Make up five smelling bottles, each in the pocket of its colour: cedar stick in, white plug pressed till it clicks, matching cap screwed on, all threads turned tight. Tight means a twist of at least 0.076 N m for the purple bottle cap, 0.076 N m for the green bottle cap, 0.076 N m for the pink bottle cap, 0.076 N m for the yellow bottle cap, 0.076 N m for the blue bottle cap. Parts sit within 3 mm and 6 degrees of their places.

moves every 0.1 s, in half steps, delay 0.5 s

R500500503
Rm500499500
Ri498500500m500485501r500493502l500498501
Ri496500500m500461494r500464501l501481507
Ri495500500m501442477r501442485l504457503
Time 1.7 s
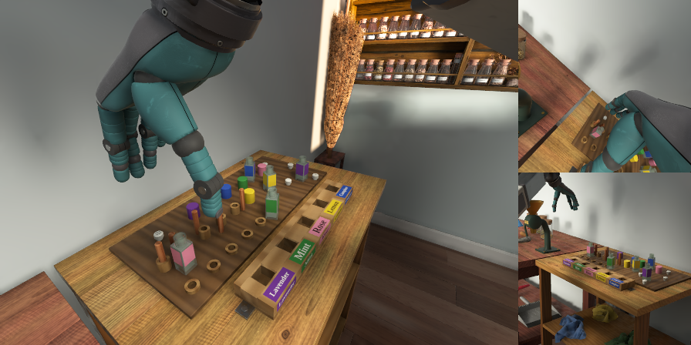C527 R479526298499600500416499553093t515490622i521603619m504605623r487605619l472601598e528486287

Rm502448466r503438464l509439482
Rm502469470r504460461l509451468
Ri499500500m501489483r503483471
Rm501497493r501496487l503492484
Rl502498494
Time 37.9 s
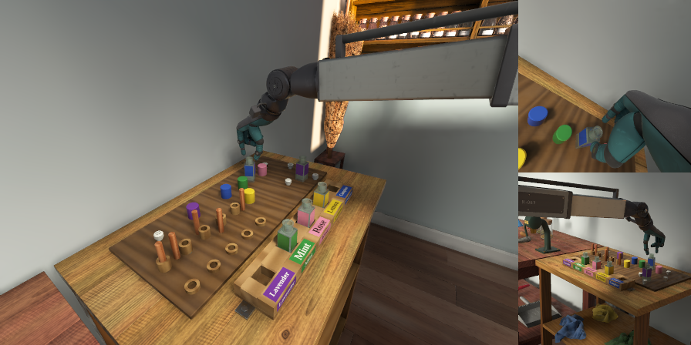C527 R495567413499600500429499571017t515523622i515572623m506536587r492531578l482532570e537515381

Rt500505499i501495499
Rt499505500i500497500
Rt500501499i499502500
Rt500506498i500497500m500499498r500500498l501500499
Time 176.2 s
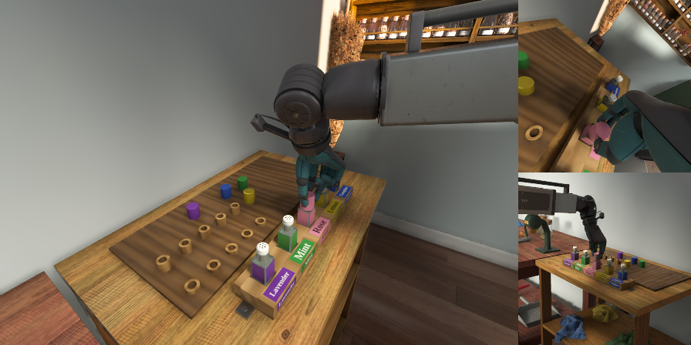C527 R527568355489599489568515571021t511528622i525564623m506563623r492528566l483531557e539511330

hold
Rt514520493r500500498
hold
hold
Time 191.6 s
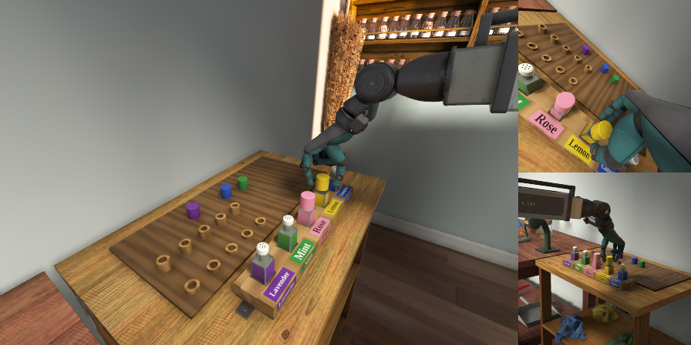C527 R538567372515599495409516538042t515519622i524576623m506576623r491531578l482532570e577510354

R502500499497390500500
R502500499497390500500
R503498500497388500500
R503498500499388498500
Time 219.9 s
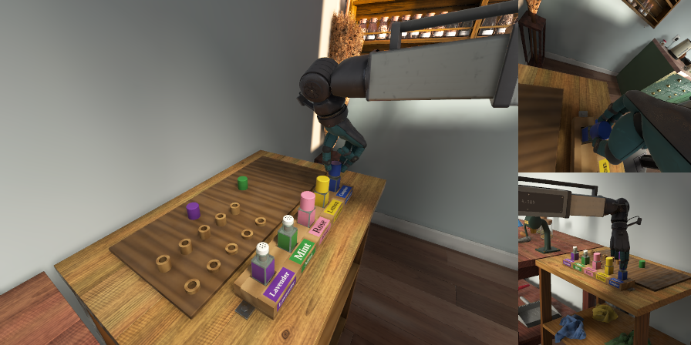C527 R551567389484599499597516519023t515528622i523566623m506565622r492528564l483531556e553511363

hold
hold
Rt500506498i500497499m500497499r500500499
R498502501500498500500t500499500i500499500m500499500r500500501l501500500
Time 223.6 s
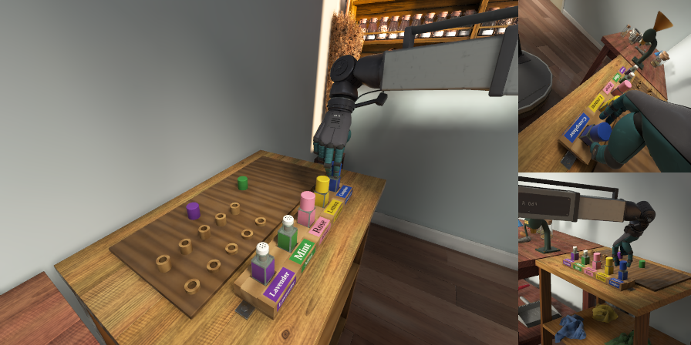C527 R551567389505599515468516407042t515519622i524576623m506576622r492532578l482532570e570511389

R500500500499476498500
hold
hold
R500498503500506500500t500502500i500498500m500499501
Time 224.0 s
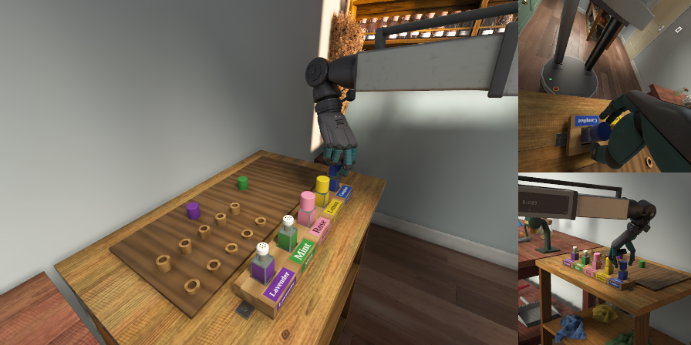C527 R551567389492599514546516413042t515519622i524576623m506576622r492532578l482532570e556511387

R500498503502512499500t500505500i500494500m500496501
R500500503502510499500m500496500
R498500501500508500500t500505500i500494500m500494500
Rt500504500i500494500m500494500
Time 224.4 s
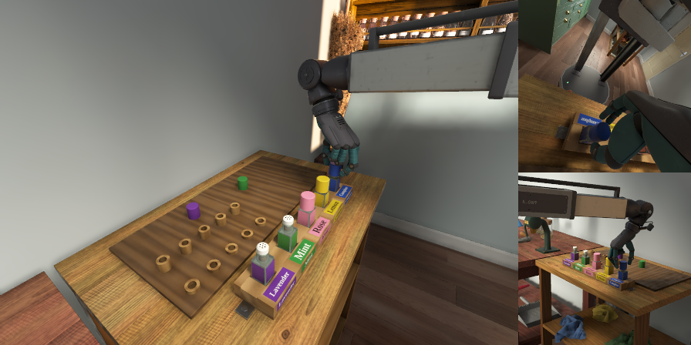C527 R551567389491599512556515418042t515519622i524576623m506576622r492532578l482532570e554511386

R498500501500506500500t500504500i500494500m500495500
R498500501500514500500t500504500i500494500m500494500
R498500501500528500500t500499500i500498500m500494500
R498502501500564500500t500501500i500498500m500499500
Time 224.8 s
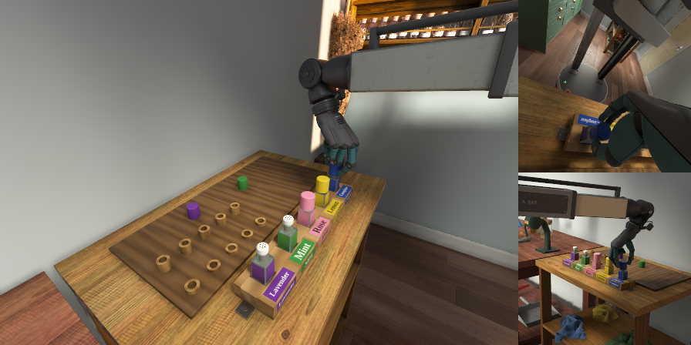C527 R551567389493599514550515415032t515524622i524570623m506571623r492532578l482532570e555511387

R497502500500598500500t501507498i500496499m500498499r500499499
R497502502500614500500t502513497i499494499m500497498r500499496l501500497
R497502502500616500500t502515496i499493499m499494498l502499496
R497500502500618500500i499492498m499494497r500499496
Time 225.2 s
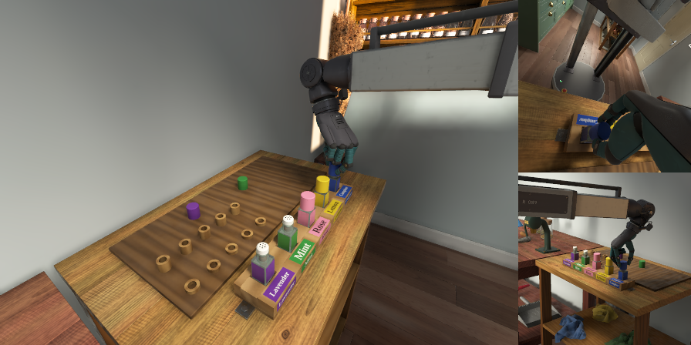C527 R551567389494599515539516409025t514525623i524565623m507566624r492532578l482532570e557510388

R497500502501618502500r500499496l502499496
R498502504501618502500r500499496l501499496
R499500506500618500500m500495498r500499496l501499496
R499500506500618500500r500499496l501499496
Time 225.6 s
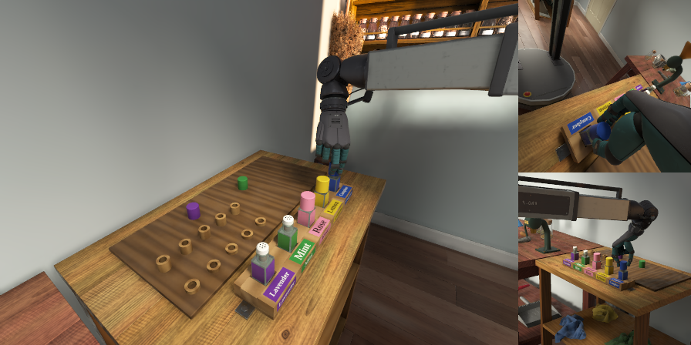C527 R551567389507599514463516409023t515527622i524565623m506566623r492531576l482532568e570511390

R501502504503616500500r500499496
R502502503504616499500r500499496l500500498
R502502503502616499500r500499496
R502502503502616499500
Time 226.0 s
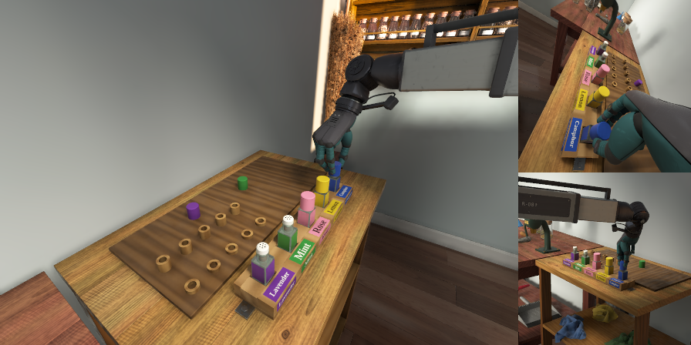C527 R551567389515599503406516471023t514527622i524564623m506565622r492530572l484530563e583510380

R502500503503616498500r500500496l500501499
R502500503503618498500
R502500503503618498500
R504500502502616496500
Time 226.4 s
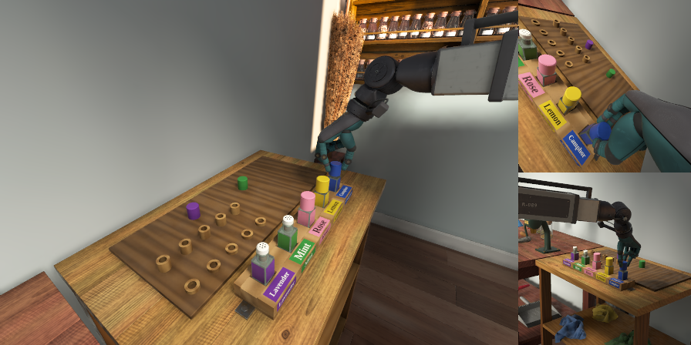C527 R551567390513599490417516554023t514527622i525564623m506565622r492528568l483530559e586510364

R503500500500616497500i498492499r500500497l501501499
R503500500500618497500
R503502500500618497500
R502502499499618496500
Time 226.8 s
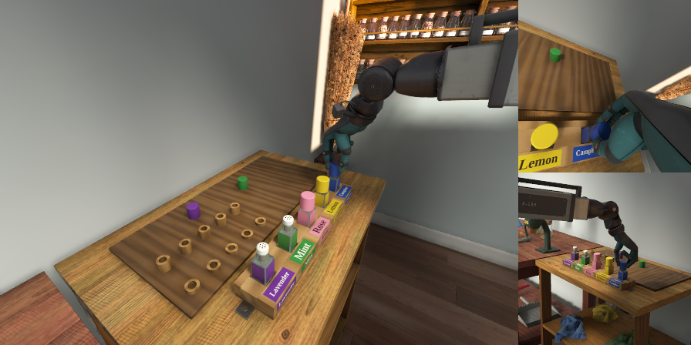C527 R551567390500599484489516598023t514527622i525564623m506565622r492528565l483530557e576510355

R502502496499618496500
R500502497498618497500
R500500497498616497500
R498502497498616497500
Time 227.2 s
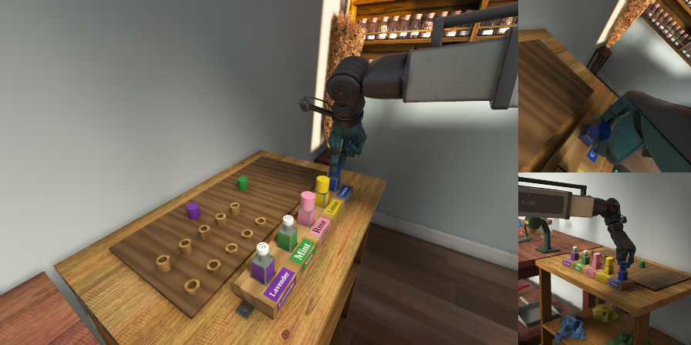C527 R551567390487599489568516572023t514527622i524564623m506565622r492528564l483531556e561510358

R499502498499610498500
R497500500497570500500
hold
hold
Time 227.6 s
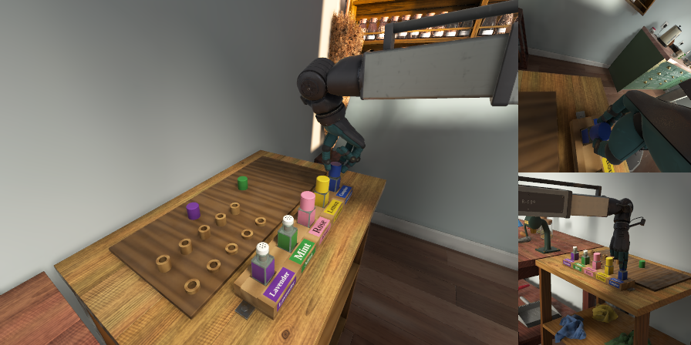C527 R551567389483599501599516504023t514527622i524564623m506565622r492528564l483531556e552511367

R501500502499500498500
hold
R498500501500500500500
Rt503510497i499495499m500497499
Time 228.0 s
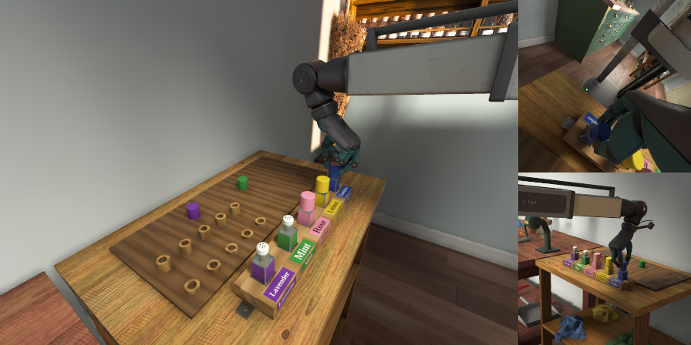C527 R551567389487599509581516444022t514527622i524564623m506565622r492528564l483531556e551511380

Rt501503499i500498500m500499500r500500499
R501500502500498500500t500499500i500501500m500501500r500499500
Rr499500500
Ri500501500m500501500r500500499
R498500501500496500500t500499500i500501500m500501500r500501500
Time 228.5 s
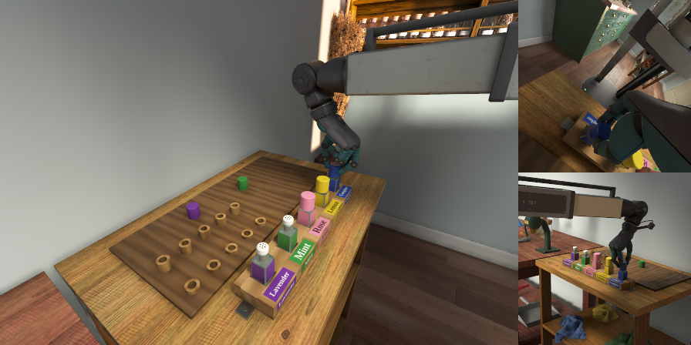C527 R551567389488599509581515444023t514527622i524564623m506565622r492528564l483531556e551511381

R498502501500486500500t500497500i500503500m500503500
R501502502498450501500t500493500i500512500m500507500r500500503l500499504
R501500502500410503500t501493500m500509500r499499506l499500505
R501500502501392502500t501496500i500507499m500506500r499501509l499500509
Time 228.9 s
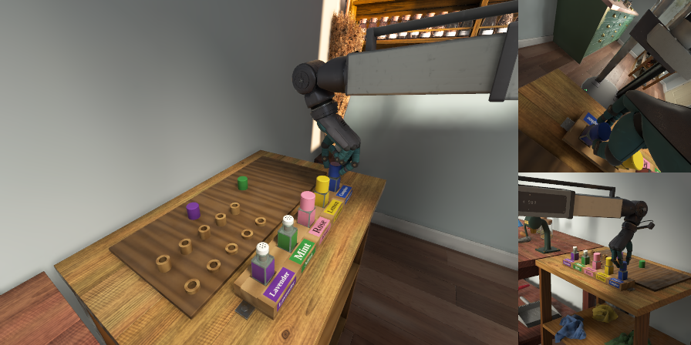C527 R551567389488599509582515445026t514525622i524565623m506567623r492528564l483531556e551511380

R501500504500390500500l500500505
R499500506500388500500t500501500l500501508
R498500504501388502500r500501503l500501506
R498500504501388502500r500501503l500501506
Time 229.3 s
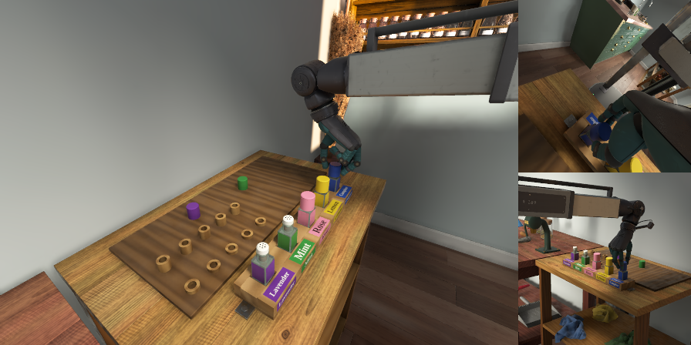C527 R551568389484599503596516478039t514520622i524575624m506573623r492528567l483531559e550511374

R498502504501388502500r500501502l500501502
R497502502501388502500r500501502l500501502
R498500501501388502500
R498500501500388503500
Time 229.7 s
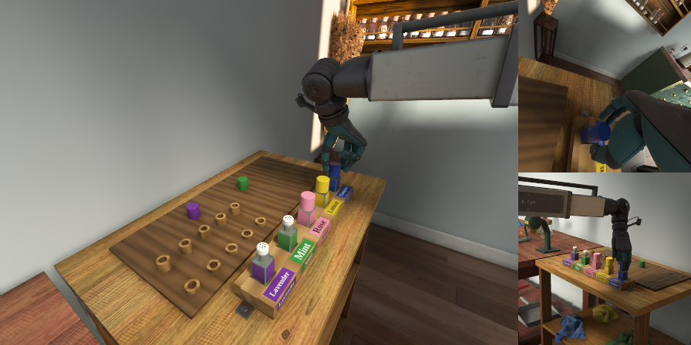C527 R551568390486599492586516548042t515519622i524576623m506576623r492530574l482531566e554511364

R496500501500388503500
R496500501501388504500
R497500500501388504500
R497500500500390503500
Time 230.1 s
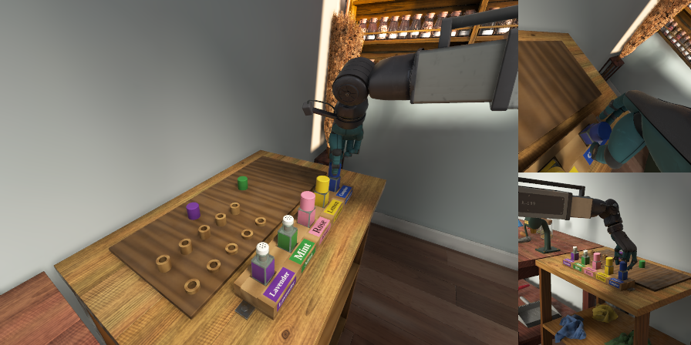C527 R551568390499599484512516598042t515519622i524576623m506576623r492531578l482532570e571510354

R497500500498388504500
R497498500498388504500
R497498500498388504500
R499500498498388501500
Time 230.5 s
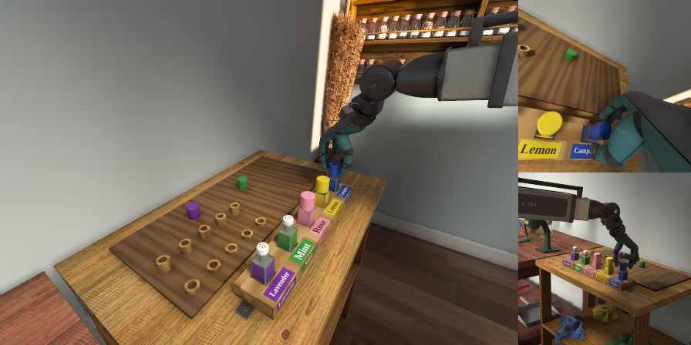C527 R551568389511599488435516574042t515519622i524576623m506576623r492531578l482532570e583510359

R499500498498388501500
R500500497497388502500
R502500499496388501500
R502500499497388500500
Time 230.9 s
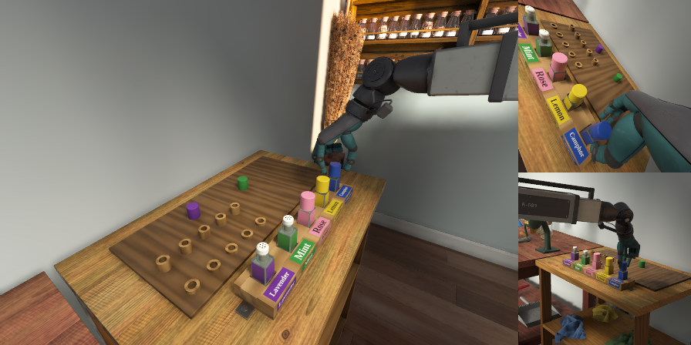C527 R551568389516599498402516512042t515519622i524576623m506576623r492531579l482532570e586511370

R502500499498388501500
R503500500497388500500
R503500500499390498500
R501498502499390498500
